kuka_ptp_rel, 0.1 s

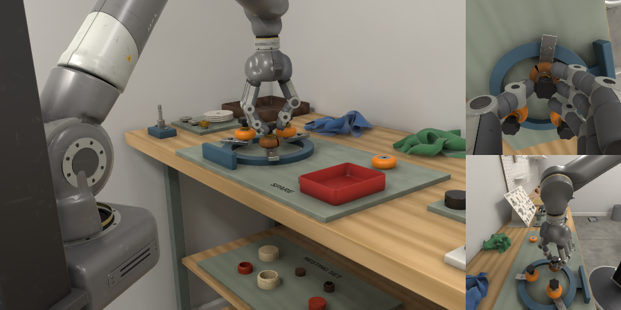R joints 14 34 12 78 -30 80 -147, 683 -70 104, 0 0 -100, -53 85 0, 29, tips 0 -25 175, 30 19 177, 0 28 179, -30 19 177. Torso joints 669. Base. Camera -459 -531 390, 86 43 -28, 43 -90 -6

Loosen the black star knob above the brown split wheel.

PTP_REL {A1 1.10, A2 0.29, A3 1.71, A4 -0.15, A5 -0.99, A6 0.10, A7 -8.04}
GRIP(15.1)
SET_thumb({thumb_x 0.0, thumb_y -2.1, thumb_z 1.1})
SET_middle({middle_x 0.0, middle_y 4.8, middle_z 1.9})
